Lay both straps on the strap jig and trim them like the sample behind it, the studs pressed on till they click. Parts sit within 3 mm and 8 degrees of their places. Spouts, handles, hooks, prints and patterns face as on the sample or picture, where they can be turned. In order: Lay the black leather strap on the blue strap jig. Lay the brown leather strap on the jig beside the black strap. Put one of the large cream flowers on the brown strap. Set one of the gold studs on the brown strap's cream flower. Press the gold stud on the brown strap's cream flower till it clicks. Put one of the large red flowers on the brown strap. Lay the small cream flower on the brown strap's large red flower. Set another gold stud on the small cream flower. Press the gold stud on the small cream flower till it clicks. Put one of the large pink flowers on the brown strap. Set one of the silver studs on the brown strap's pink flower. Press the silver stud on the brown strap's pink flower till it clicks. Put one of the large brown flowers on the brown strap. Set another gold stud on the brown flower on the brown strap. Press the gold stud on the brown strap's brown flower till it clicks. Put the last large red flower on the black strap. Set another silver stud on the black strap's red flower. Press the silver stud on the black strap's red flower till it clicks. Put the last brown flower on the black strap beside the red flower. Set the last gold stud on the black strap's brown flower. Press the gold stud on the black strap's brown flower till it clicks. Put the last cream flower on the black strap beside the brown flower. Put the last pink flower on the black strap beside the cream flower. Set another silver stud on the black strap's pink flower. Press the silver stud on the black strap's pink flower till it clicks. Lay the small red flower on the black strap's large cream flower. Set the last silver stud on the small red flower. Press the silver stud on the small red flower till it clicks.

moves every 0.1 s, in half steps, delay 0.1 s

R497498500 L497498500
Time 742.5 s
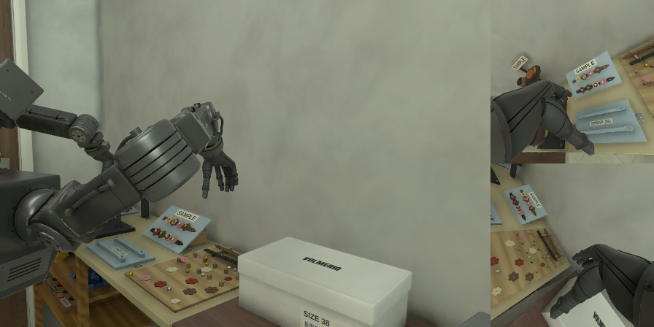C507 R483547477500600500540500592081t513490603i518589604m503590605r489590602l476588586e470516382 L394557549500600500461500408081t513510603i518411604m503410605r489410602l476412586e308503524

R497494500 L497494500
R496482498e501484502 L497484500e501484502
R496466498e500468500 L496468498e501468502
R498448497e500450500 L496450498e500452500
R498434497e500442503 L496436498e499444498
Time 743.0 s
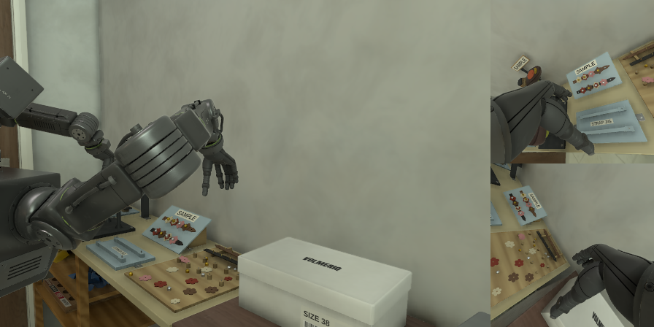C507 R483544477500600500540500592081t513490603i518589604m503590605r489590602l476588586e470514382 L394554549500600500461500408081t513510603i518411604m503410605r489410602l476412586e308501524

R497432500e500440503 L499432498e500442497
R497436500e501444504 L499436498e502444499
R497444500e501446502 L499442498e500448500
R497446500e501448502 L497446500e501448502
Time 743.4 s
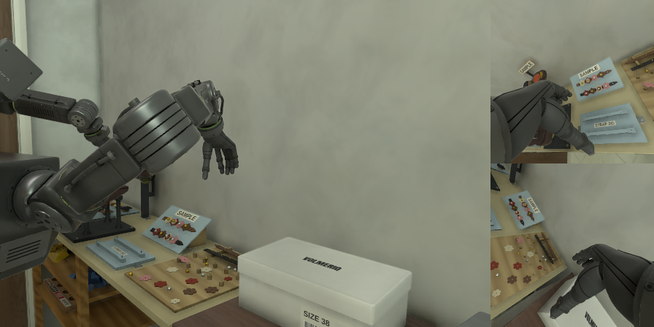C507 R483534477500600500540500592081t513490603i518589604m503590605r489590602l476588586e470505382 L394544549500600500461500408081t513510603i518411604m503410605r489410602l476412586e308492524

R496446498e500446500 L496446498e500448503
R496446498e500446500 L496446498e501446502
R496446498e500446500 L496446498e501446502
R497450500e503448500 L497452500e501446502
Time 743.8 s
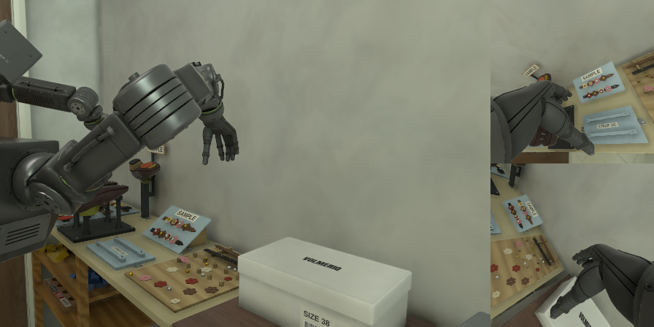C507 R483526477500600500540500592081t513490603i518589604m503590605r489590602l476588586e470497382 L394535549500600500461500408081t513510603i518411604m503410605r489410602l476412586e308483524

R497462500e502454499 L497464500e502454503
hold
hold
hold
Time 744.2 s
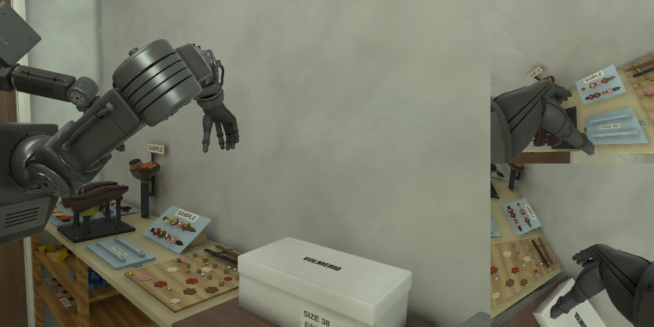C507 R483519477500600500540500592081t513490603i518589604m503590605r489590602l476588586e470489382 L394529549500600500461500408081t513510603i518411604m503410605r489410602l476412586e308476524

hold
B500499498
B500494489
B500485474
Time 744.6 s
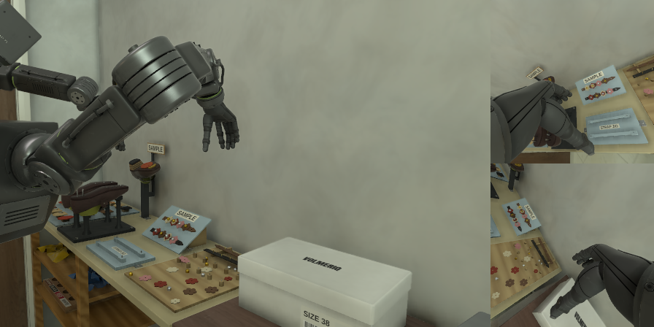C507 R483519477500600500540500592081t513490603i518589604m503590605r489590602l476588586e470489382 L394529549500600500460500408081t513510603i518411604m503410605r489410602l476412586e309475524

B499475458
B498467445
L510496490 B497461435
B497458430
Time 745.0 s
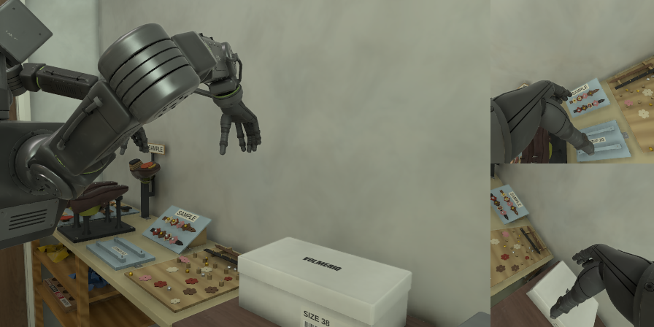C507 R498519455500600500552500585081t513490603i518589604m503590605r489590602l476588586e472489365 L420529539500600500448500414081t513510603i518411604m503410605r489410602l476412586e328475525

B497459430
R493496498 B498462435
B498467443
B498473455
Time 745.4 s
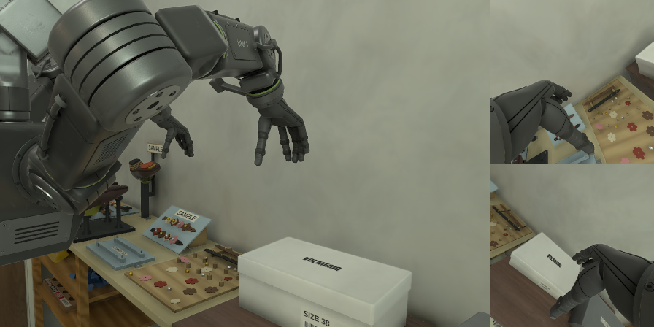C507 R517519418500600500568500573081t513490603i518589604m503590605r489590602l476588586e472489335 L456529515500600500432500426081t513510603i518411604m503410605r489410602l476412586e363475521

B499482470
B500492487
hold
hold
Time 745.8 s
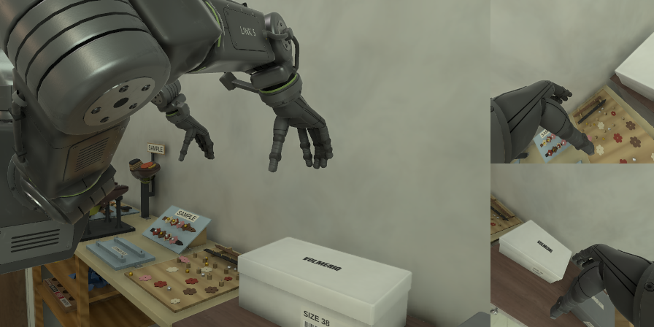C507 R521519403500600500573500568081t513490603i518589604m503590605r489590602l476588586e470488322 L468529505499600500427500432081t513510603i518411604m503410605r489410602l476412586e379475517

hold
hold
hold
hold
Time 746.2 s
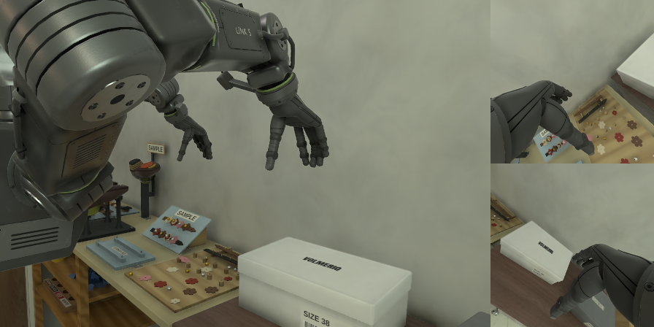C507 R520519404500600500573500568081t513490603i518589604m503590605r489590602l476588586e470489322 L467529506500600500427500432081t513510603i518411604m503410605r489410602l476412586e379475517

hold
hold
hold
Li499500500m500504500r500501500
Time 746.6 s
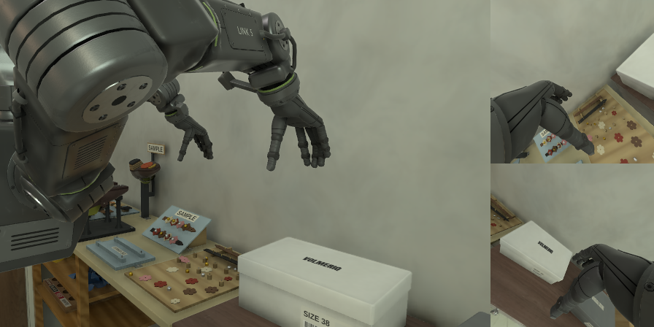C507 R521519404500600500573500568081t513490603i518589604m503590605r489590602l476588586e470489322 L467529506500600500427500432081t513510603i518411604m503410605r489410602l476412586e379475517

Li498500500m500524497r500515501l500505502
Li496500500m501545480r500540492l502528506
Li496500500m501546466r502554468l506550491
Lm501529462r502540454l506549467
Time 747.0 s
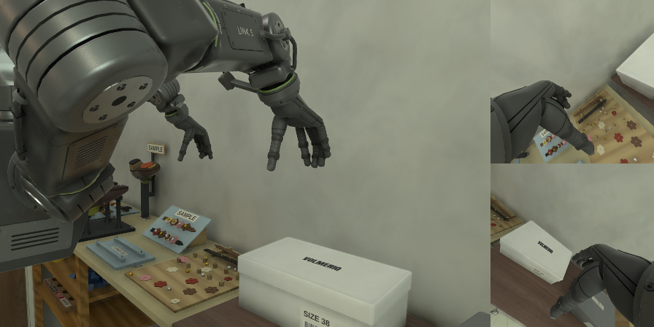C507 R521519404500600500573500568081t513490603i518589604m503590605r489590602l476588586e470489322 L468529506500600500427500432070t513510603i515411604m504445596r489437600l477428591e379475517

Lr502518465l502528461
Ll501506472
Lm501501496l500499490
L497500500t500498501i500502501r500500496l501500496
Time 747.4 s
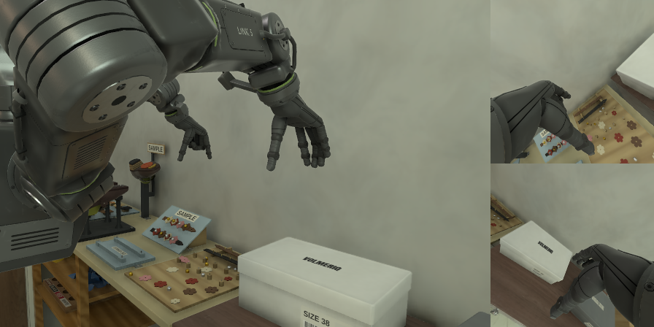C507 R521519404500600500573500568081t513490603i518589604m503590605r489590602l476588586e470489322 L467529506500600500427500432060t513511603i513412604m505463564r492467560l482467553e379475517

L499512506t500493501i500507499
L503530515t500490498i500512494
L510558527t500488494i500512490
L517584540i500511488
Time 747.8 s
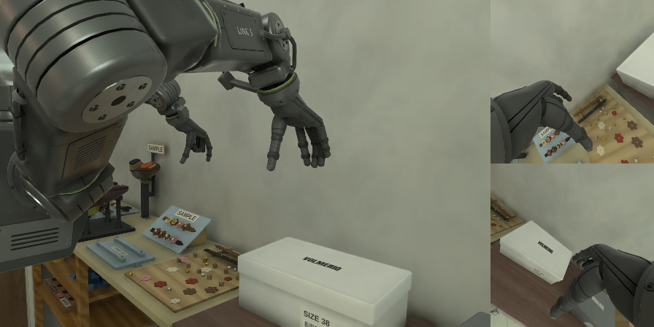C507 R521519404500600500573500568081t513490603i518589604m503590605r489590602l476588586e470489322 L468532507500600500427500432048t512504603i513423602m506464563r492467556l482468550e380476518

L521604546500498500500i500510492e532544524
L523614552i501510496e535550524
L525618554t499505491i501510498e537554523
L525620554t499500487i501506499e538562524
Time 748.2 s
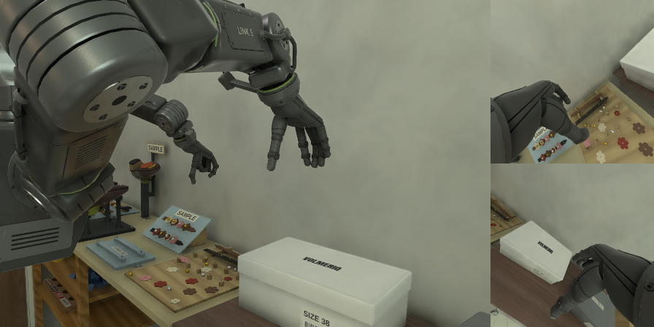C507 R521519404500600500573500568081t513490603i518589604m503590605r489590602l476588586e470489322 L472548514499600500428499431031t514494602i514436592m506464563r492467556l482468550e384483521

L523620555t499493491i500504500e538566522
L523620555t500489494e538580524
L524622557500498497500t501489497e534594527
L526622556t501491499
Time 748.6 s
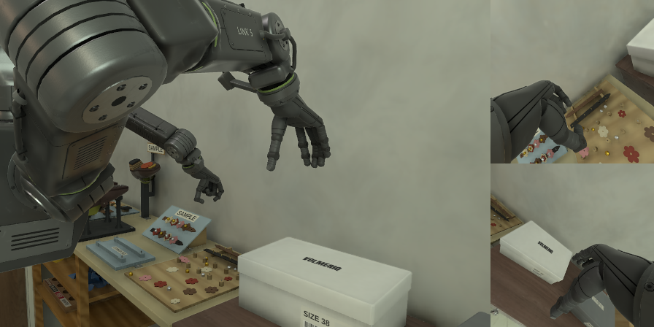C507 R521519404500600500573500568081t513490603i518589604m503590605r489590602l476588586e470489322 L476567523499600500428499431022t513487591i514441592m506464563r492467556l482468550e390493525

L526622556t500499499i501505498m500500499r500499499
L526622556t499505500i500500499m499500500
L526620556502498499500t500499500i500499500e531602505
L527618557t501495499i501503499m500500499e533602498
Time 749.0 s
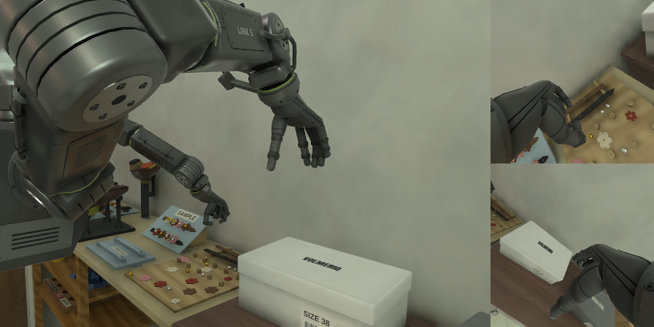C507 R521519404500600500573500568081t513490603i518589604m503590605r489590602l476588586e470489322 L481587532499600499428499430019t513485591i514443591m505464562r492466555l482468550e396508528

L526614560t501499500i500499501m500499500e537594490
L526606563t501499500
L523584552500498497500t500500501m500500501
L519560543t500498500
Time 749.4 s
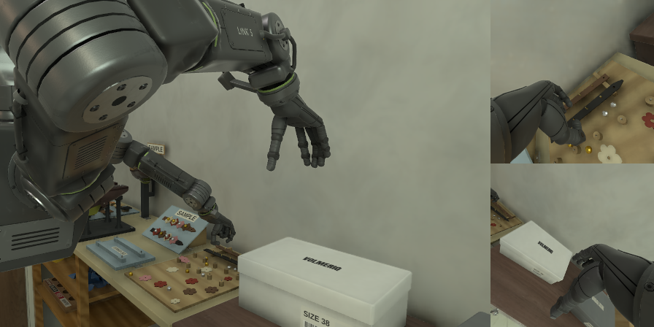C507 R521519404500600500573500568081t513490603i518589604m503590605r489590602l476588586e470489322 L485604541499600499429499430016t514482590i515443591m505463562r492466555l482468550e402523527

L510534527
hold
hold
hold
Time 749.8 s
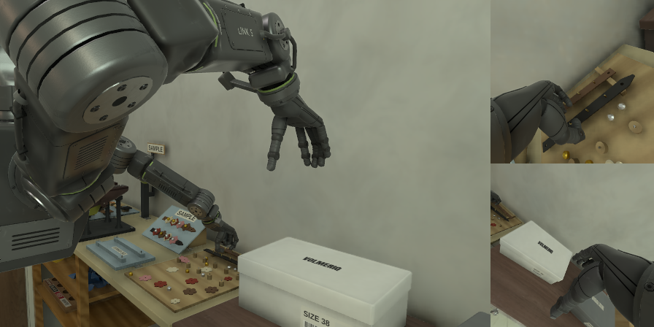C507 R521519404500600500573500568081t513490603i518589604m503590605r489590602l476588586e470489322 L488612546500600499429500429015t514480591i514442592m505464563r492466555l482468550e405530525

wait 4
L497496500
hold
hold
hold
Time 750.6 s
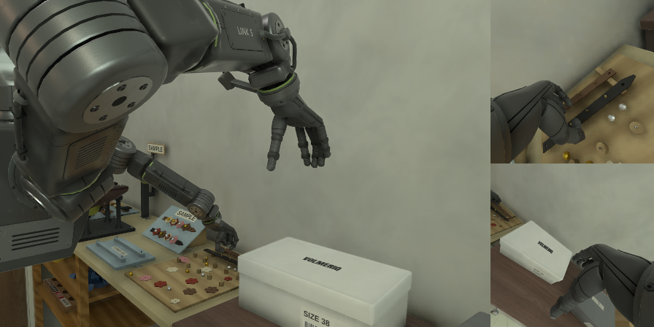C507 R521519404500600500573500568081t513490603i518589604m503590605r489590602l476588586e470489322 L488612546500600500429500429015t514480591i514442592m505464563r492466555l482468550e405530525

L496504501506500495500
L496512501510500490500
L494526499513500488500e485536503
L496536501512500489500
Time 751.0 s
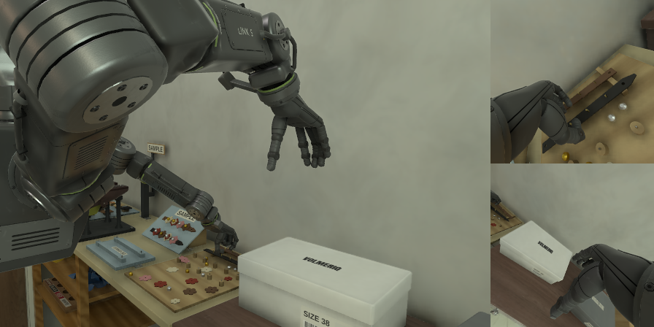C507 R521519404500600500573500568081t513490603i518589604m503590605r489590602l476588586e470489322 L488612546502600502429503429015t514480591i514442592m505464563r492466555l482468550e405531525

L497536500
L497530500504500495500
hold
L497508500
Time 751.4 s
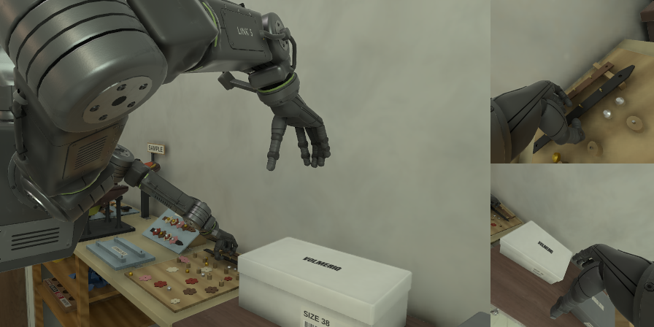C507 R521519404500600500573500568081t513490603i518589604m503590605r489590602l476588586e470489322 L488618547507600507430510430015t514480591i514442592m505464563r492466555l482468550e404537525

hold
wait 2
Lt500495500i500505500
hold
Li500505500
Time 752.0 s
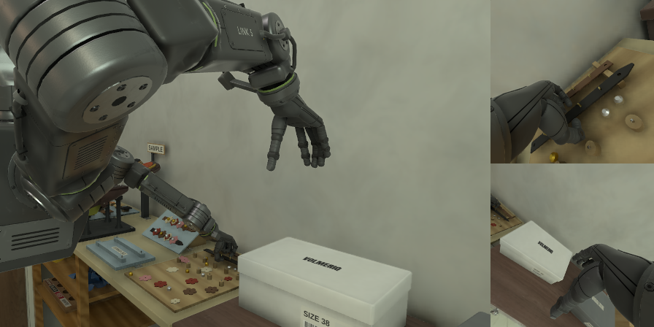C507 R521519404500600500573500568081t513490603i518589604m503590605r489590602l476588586e470489322 L488619547507599507430510430014t514479591i514442592m505464563r492466555l482468550e403538525

Li501505500
Li501505500
Li500501500
Lt500500499i500502498m500500499
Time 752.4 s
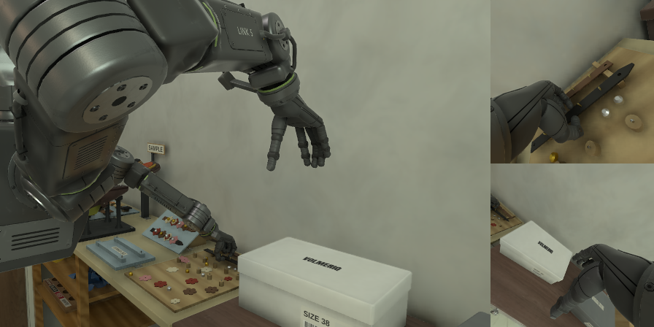C507 R521519404500600500573500568081t513490603i518589604m503590605r489590602l476588586e470489322 L488619547507599507430510430007t514476591i515448592m505464562r492466555l482468550e403538525

Lt500498499i500502498m500500497r500500498l500500498
L497494500i501504498
L497486500t501497499m500500497r500500498
L496466501m500500497r500500498l501500498
L493442500t501497499r500500498
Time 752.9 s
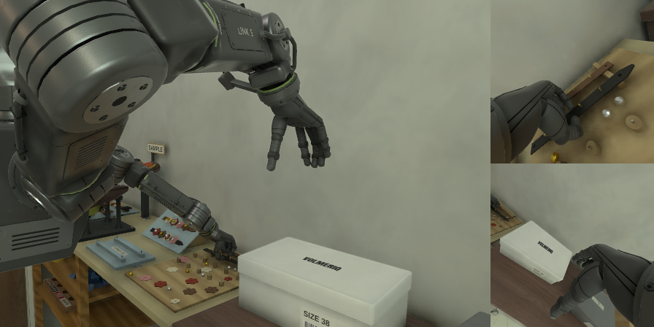C507 R521519404500600500573500568081t513490603i518589604m503590605r489590602l476588586e470489322 L488618547507599507430510430007t514475590i515449591m505464559r492466553l482467548e403537525

L474426502m500500498r500500498e466450525
L443422507t500497499m500499498r500500498l500499499e439436535
L407436511
L380460516500502500500
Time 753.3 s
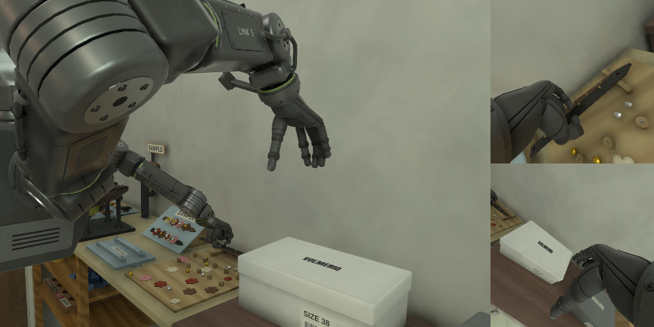C507 R521519404500600500573500568081t513490603i518589604m503590605r489590602l476588586e470489322 L483607547508599508430511430007t515475590i515449591m505463556r492466551l482467546e398530528

L364482518
L359494517500502500500
L357498518500502500500i500504499r500499499l500499499e368488520
L357500515e364500508
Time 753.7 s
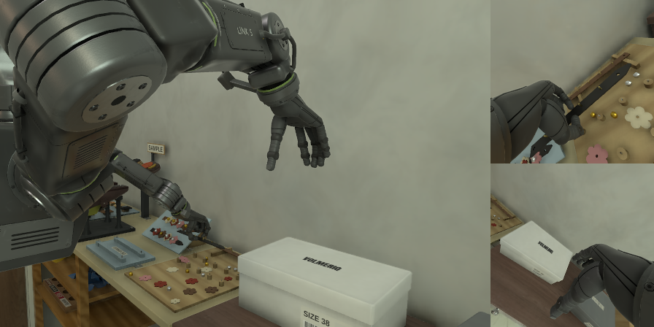C507 R520519404500600500573500568081t513490603i518589604m503590605r489590602l476588586e470489322 L463603550508599508429511430007t515475590i515449591m505463556r492466550l482466546e379525535

L357500515e354506497
L356500516500502500500
L356500516
L356502516500502500500
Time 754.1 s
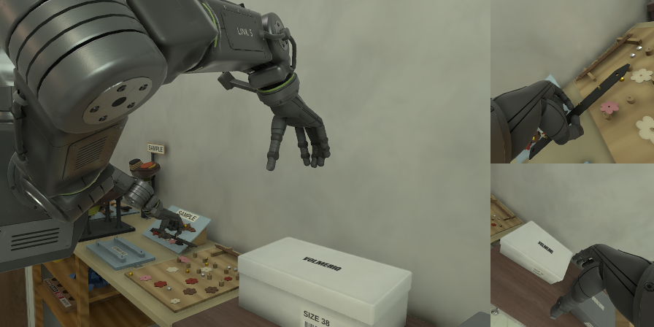C507 R520519404500600500573500568081t513490603i518589604m503590605r489590602l476588586e470489322 L440603553508599508428512431007t515475590i515449592m505463556r492465550l482466545e356526535

L359500517500502500500
L359500517
L359502517500502500500
L360506515
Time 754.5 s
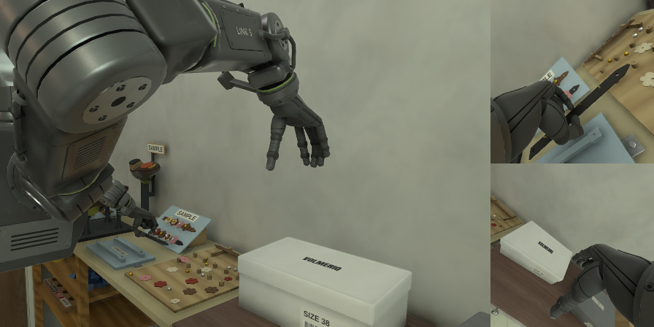C507 R520519404500600500573500568081t513490603i518589604m503590605r489590602l476588586e470489322 L417603556509599508428512432007t515475590i515449592m505463556r492465550l482466545e333527528

L365514515500502500500
L370524516500502500500
L391534513
L417536509
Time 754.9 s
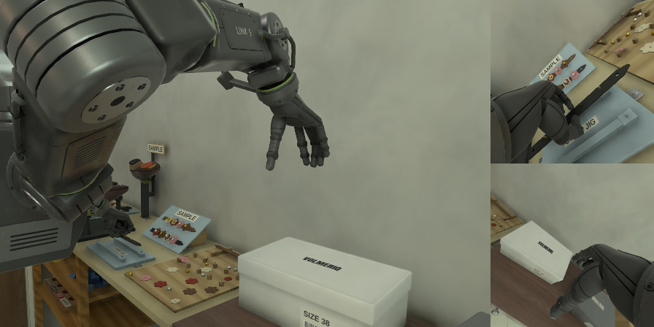C507 R520519404500600500573500568081t513490603i518589604m503590605r489590602l476588586e470489322 L398605558509599508427512433007t515475590i515449592m505463556r492465550l482466545e315528517

L449530505e483492487
L472520503
hold
hold
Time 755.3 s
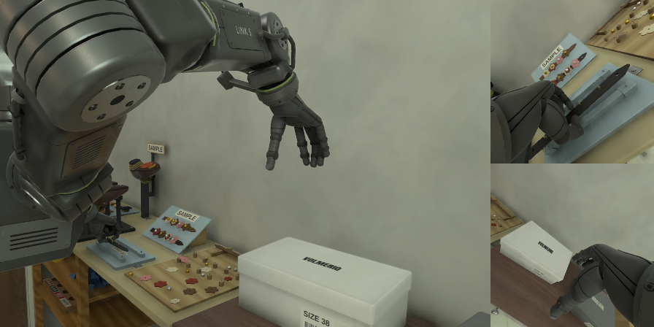C507 R520519404500600500573500568081t513490603i518589604m503590605r489590602l476588586e470489322 L387611560509599508427512433007t515475590i515449592m505463556r492465550l482466545e311528512

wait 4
L500498497
hold
L500498497
hold
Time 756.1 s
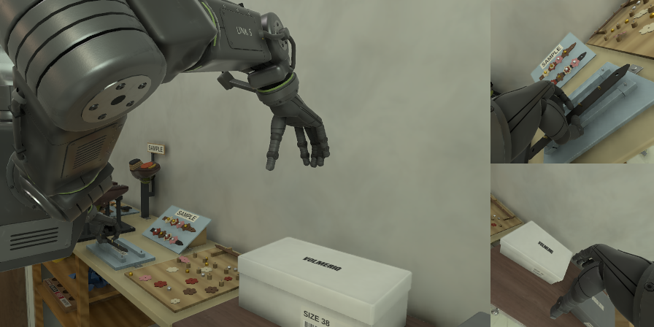C507 R520519404500600500573500568081t513490603i518589604m503590605r489590602l476588586e470489322 L387611560509599508427512433007t515475590i515449592m505463556r492465550l482466545e311528513

hold
L502508499502508493500
L502518499505514489500
L500524500505516489500
L499526498503514490500
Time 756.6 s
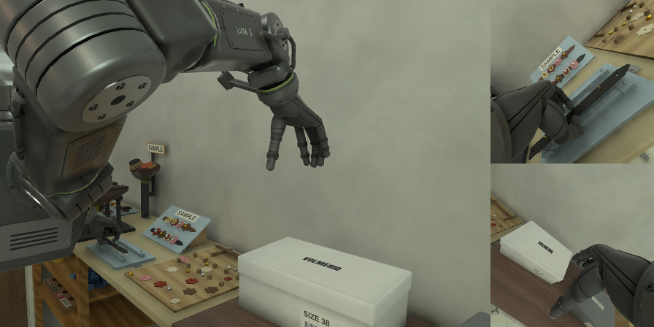C507 R520519404500600500573500568081t513490603i518589604m503590605r489590602l476588586e470489322 L388612560513599509424516436007t515475590i515449592m505463556r492465550l482466545e311528513

L499522498
L499518498
L499514498
L499510498
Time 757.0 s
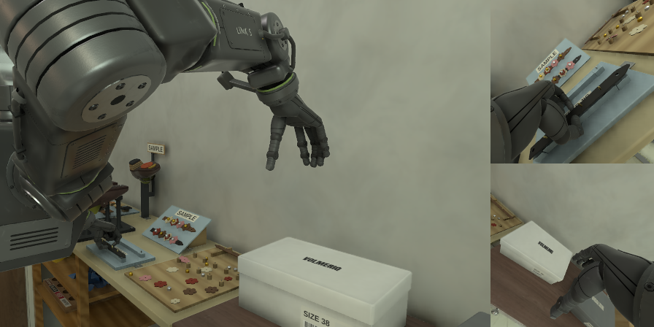C507 R520519404500600500573500568081t513490603i518589604m503590605r489590602l476588586e470489322 L388616560516598509422519440007t515475590i515449592m505463556r492465550l482466545e312530514

L499508498
hold
hold
hold
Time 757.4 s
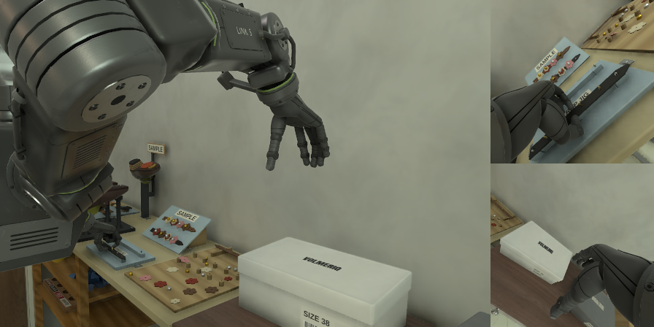C507 R520519404500600500573500568081t513490603i518589604m503590605r489590602l476588586e470489322 L388617560516598509422519440007t515475590i515449592m505463556r492465550l482466545e313530514

hold
Lt499498499i501503498
Lt500499500i500501500
Lt500501500i500499500
Lt500502500
Lt500503500i500498500
Lt500503500i500497500
Lt499506500i499492500m500500502r500500501l500500501
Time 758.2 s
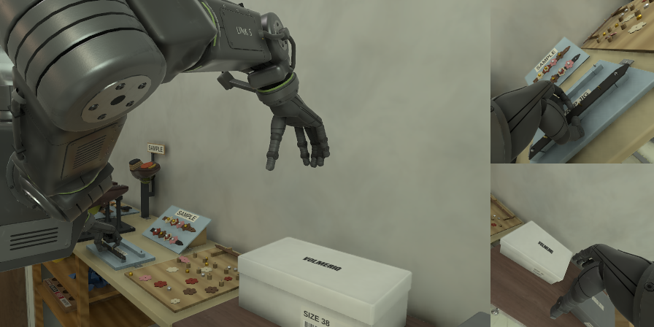C507 R520519404500600500573500568081t513490603i518589604m503590605r489590602l476588586e470489322 L388617560516598509422519440010t515477590i515448592m505463556r492465550l482466545e313530515

Lt499503500m500501504r500501503l500501503
Li499495499m500500504r500501504
Lm500501504r500501504l500501503
L499494498m500500503r500500502
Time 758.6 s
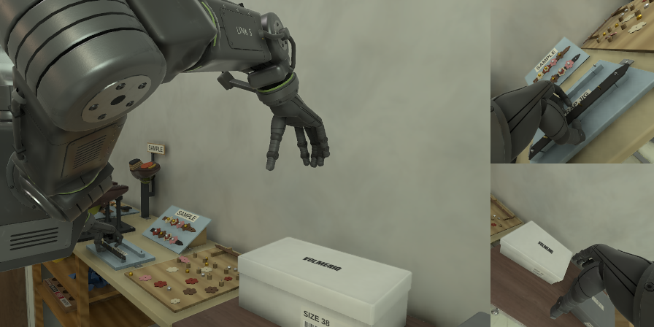C507 R520519404500600500573500568081t513490603i518589604m503590605r489590602l476588586e470489322 L388617560516598509422519440017t514481590i514441592m505463559r492466553l482467548e313530515

L499478498r500500502l500501502
L504458499l500500501
L530442498
L565438494500500503500
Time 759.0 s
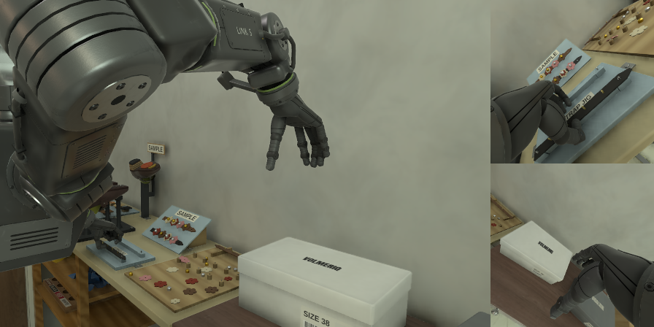C507 R520519404500600500573500568081t513490603i518589604m503590605r489590602l476588586e470489322 L388614560516598509422519440016t514481590i514440591m505463562r492466555l482467550e312529514

L602454494496500505500
L628474493495498506500l501500501
L643490492495498506500
L650496492496498505500
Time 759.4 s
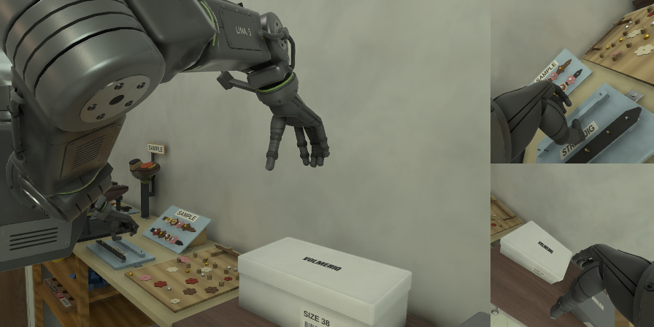C507 R520519404500600500573500568081t513490603i518589604m503590605r489590602l476588586e470489322 L404607559513599508422515439016t514481590i514440591m505463562r492466555l482467550e318528519

L650496492496498505500
L650496492498498504500
L649496490499498506500
L649496490498498507500
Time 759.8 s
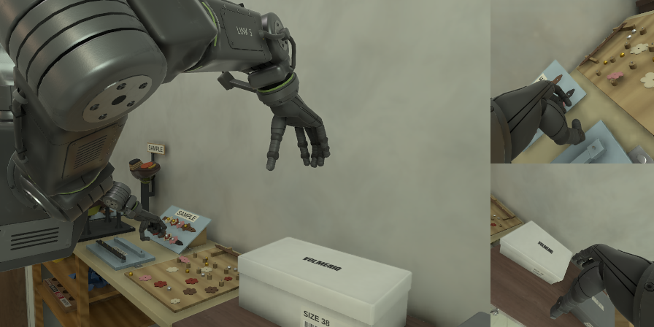C507 R520519404500600500573500568081t513490603i518589604m503590605r489590602l476588586e470489322 L428607558510599505422511438016t514481590i514440591m505463562r492466555l482467550e337531530

L650498492498498507500
L650498492496498505500e651508516
L650498492498498504500e654504504
L648496493498498504500
